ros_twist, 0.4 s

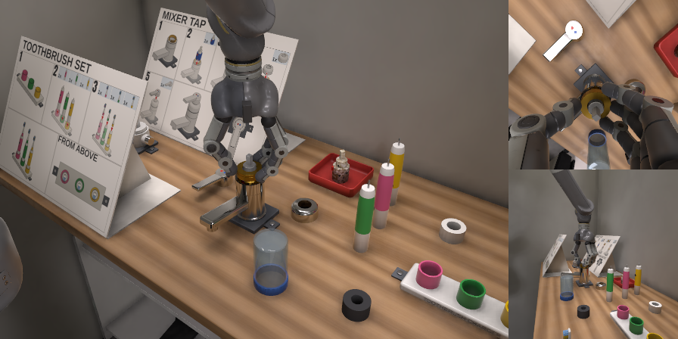R 571 -177 123, 0 0 -100, 46 -89 0, 43, tips 0 -30 176, 30 21 176, 0 36 179, -30 22 176. Base. Camera -111 -482 616, 76 33 -56, 38 -93 -2

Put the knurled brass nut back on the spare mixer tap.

twist: {linear: {x: 0.008, y: 0.001, z: -0.003}, angular: {x: 0.00, y: 0.00, z: -2.00}}
gripper: {position: 0.028}
thumb: {thumb_x: 0.000, thumb_y: 0.000, thumb_z: 0.000}
index: {index_x: 0.000, index_y: 0.000, index_z: 0.000}
middle: {middle_x: 0.000, middle_y: 0.000, middle_z: 0.000}
ring: {ring_x: 0.000, ring_y: 0.000, ring_z: 0.000}
cmd_vel: {linear: {x: 0.000, y: 0.000}, angular: {z: 0.000}}
